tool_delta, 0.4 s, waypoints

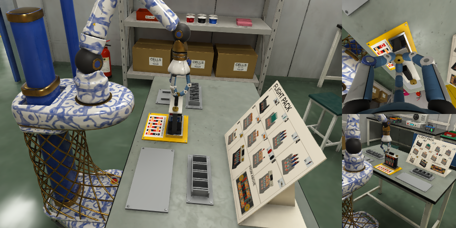R 49 520 1011, -1 99 -10, 50 -8 -86, 18, tips 0 -17 146, 14 9 146, -15 9 147. Base. Camera 658, 2 53 85, 100 -4 0

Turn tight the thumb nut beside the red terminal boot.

R500500500499500603485t500506497i490495495m511492493 B500500500
